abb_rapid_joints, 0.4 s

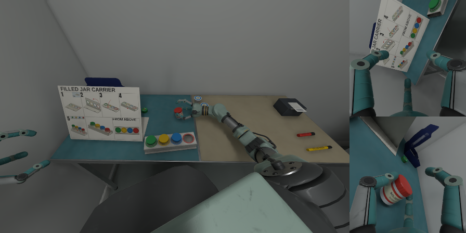R joints 21 44 -17 79 137 -56 0, 592 -281 77, 61 77 -16, 75 -51 43, 65, tips 0 -32 146, 44 25 147, -31 23 149. L joints 57 94 -51 137 102 -43 78, 419 285 266, 62 -53 -57, -78 -48 -41, 90, tips 0 53 147, 46 -27 146, -46 -27 147. Torso joints 348. Base. Head -24 46. Camera 98 -33 584, 63 -28 -72, -41 -91 0
T_ROB_R: MoveAbsJ [21.3,43.6,-16.9,78.9,137.0,-56.3,-0.1], vmax, fine, tool0;
T_ROB_R: g_MoveTo 64.9;
T_ROB_R: Set_thumb [0.0,-31.6,145.6];
T_ROB_R: Set_index [43.9,25.3,146.9];
T_ROB_R: Set_middle [-31.4,23.2,149.3];
T_ROB_L: MoveAbsJ [56.5,94.1,-50.9,137.5,101.5,-43.4,77.8], vmax, fine, tool0;
T_ROB_L: g_MoveTo 90.0;
T_ROB_L: Set_thumb [0.0,53.0,146.6];
T_ROB_L: Set_index [45.9,-26.9,146.2];
T_ROB_L: Set_middle [-45.8,-26.5,147.0];
Set_torso [348.3];
Set_base [0.0,0.0,0.0];
Set_head [-24.1,45.9];

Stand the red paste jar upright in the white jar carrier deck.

T_ROB_R: MoveAbsJ [20.4,43.0,-15.9,77.4,138.3,-57.6,-1.8], vmax, fine, tool0;
T_ROB_R: g_MoveTo 49.9;
T_ROB_R: Set_thumb [0.0,-24.0,143.3];
T_ROB_R: Set_index [44.2,25.5,146.9];
T_ROB_R: Set_middle [-24.3,14.2,147.4];
T_ROB_L: Set_thumb [0.0,52.9,146.6];
T_ROB_L: Set_index [46.0,-26.9,146.2];
T_ROB_L: Set_middle [-45.2,-26.8,147.1];
Set_base [0.0,0.1,0.0];
